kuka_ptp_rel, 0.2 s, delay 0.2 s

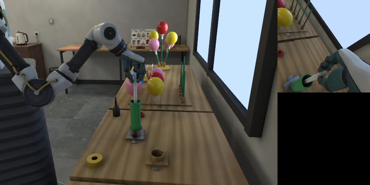R joints 23 23 112 22 -93 8, 515 -325 269, 5 0 -100, 100 0 5, 6, tips 15 36 124, 24 56 125, 7 57 125, -10 43 56, -22 42 51. Torso joints 427. Base. Camera 176 -1103 524, 39 85 -35, 91 -42 -2

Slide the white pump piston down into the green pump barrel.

PTP_REL {A1 -2.16, A2 -1.11, A3 -2.44, A4 -1.17, A5 4.35, A6 -1.09}
GRIP(0.0)
